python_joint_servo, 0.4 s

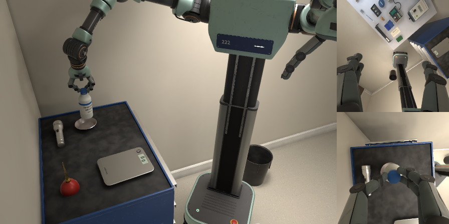R joints -50 123 77 -66 62 43, 403 -647 205, -26 -24 -93, -69 72 1, 19, tips 0 -18 144, 12 17 145, -12 20 146. L joints 112 0 4 0 -115 90, 659 237 547, 0 0 -100, 0 -100 0, 126, tips 0 75 145, 12 -74 147, -12 -74 147. Torso joints 939. Camera 1272 130 808, -77 -32 -55, -38 92 1
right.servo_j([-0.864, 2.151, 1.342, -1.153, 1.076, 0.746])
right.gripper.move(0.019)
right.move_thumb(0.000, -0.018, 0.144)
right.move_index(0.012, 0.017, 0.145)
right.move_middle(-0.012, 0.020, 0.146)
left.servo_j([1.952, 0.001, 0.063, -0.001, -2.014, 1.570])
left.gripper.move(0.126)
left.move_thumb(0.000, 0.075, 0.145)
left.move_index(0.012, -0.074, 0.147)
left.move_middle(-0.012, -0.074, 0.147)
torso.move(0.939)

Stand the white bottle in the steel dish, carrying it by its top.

right.servo_j([-0.891, 2.170, 1.329, -1.151, 1.017, 0.667])
right.gripper.move(0.005)
right.move_thumb(0.000, 0.001, 0.136)
right.move_index(0.012, 0.003, 0.140)
right.move_middle(-0.012, 0.002, 0.140)
left.servo_j([1.954, 0.001, 0.060, -0.001, -2.013, 1.570])
